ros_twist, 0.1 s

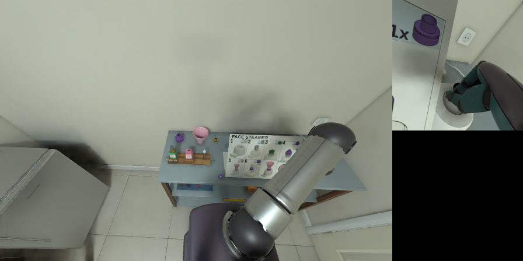R 470 -538 124, 34 -14 -93, 67 -65 34, 0, tips 27 43 123, 17 48 125, 6 45 63, -10 43 56, -22 42 51. Base. Head 0 49. Camera 20 151 874, 66 0 -75, 0 -100 0

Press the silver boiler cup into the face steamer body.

twist: {linear: {x: 0.001, y: -0.003, z: -0.051}, angular: {x: 0.00, y: 0.00, z: 0.00}}
gripper: {position: 0.000}
thumb: {thumb_x: 0.000, thumb_y: 0.000, thumb_z: 0.000}
index: {index_x: 0.000, index_y: 0.000, index_z: 0.000}
middle: {middle_x: 0.000, middle_y: 0.000, middle_z: 0.000}
ring: {ring_x: 0.000, ring_y: 0.000, ring_z: 0.000}
little: {little_x: 0.000, little_y: 0.000, little_z: 0.000}
cmd_vel: {linear: {x: 0.000, y: 0.000}, angular: {z: 0.00}}
head: {pan: 0.00, tilt: 0.00}
